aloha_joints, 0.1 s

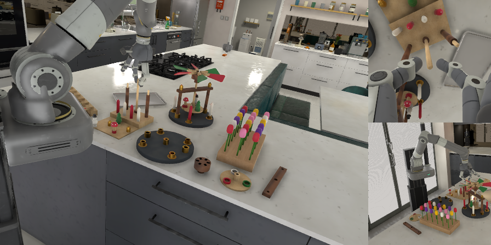R joints -3 40 50 96 -50 67 -47, 507 376 197, 0 8 -100, -1 100 8, 24, tips 0 -25 176, 30 119 162, 0 22 178, -30 119 162. Torso joints 880. Base. Camera -23 -698 569, 56 71 -43, 82 -56 14
[-0.050, 0.694, 0.865, 1.669, -0.866, 1.162, -0.821, 0.16, 0.000, -0.025, 0.176, 0.030, 0.119, 0.162, 0.000, 0.022, 0.178, -0.030, 0.119, 0.162, 0.880, 0.000, 0.000, 0.000]

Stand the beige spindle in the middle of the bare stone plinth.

[-0.048, 0.692, 0.866, 1.674, -0.865, 1.158, -0.819, 0.15, 0.000, -0.023, 0.176, 0.030, 0.124, 0.158, 0.000, 0.020, 0.178, -0.030, 0.124, 0.158, 0.880, 0.000, 0.000, 0.000]
